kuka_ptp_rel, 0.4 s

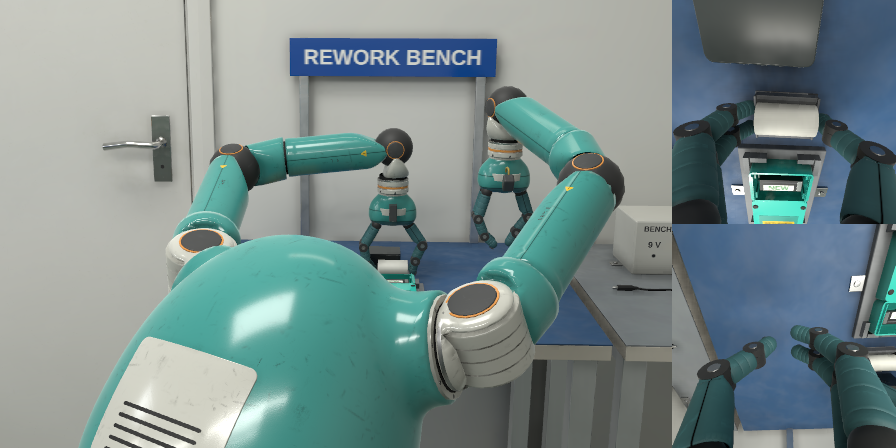R joints 149 41 -82 61 110 -104 -69, 603 -32 913, 1 1 -100, -55 84 0, 14, tips 0 -16 145, 12 15 147, -12 15 147. L joints 139 67 -83 89 -73 95 -5, 584 182 825, 1 0 -100, 54 -84 0, 59, tips 0 40 145, 12 -36 147, -12 -36 146. Torso joints 219. Base. Camera -773 -641 1309, 79 56 -24, 58 -82 0

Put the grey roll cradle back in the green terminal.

R: PTP_REL {A1 0.04, A2 -0.05, A3 0.00, A4 -0.11, A5 0.00, A6 -0.04, A7 -0.04}
R: GRIP(14.7)
L: PTP_REL {A1 4.87, A2 2.09, A3 1.97, A4 6.59, A5 2.29, A6 1.30, A7 6.27}
L: GRIP(44.1)
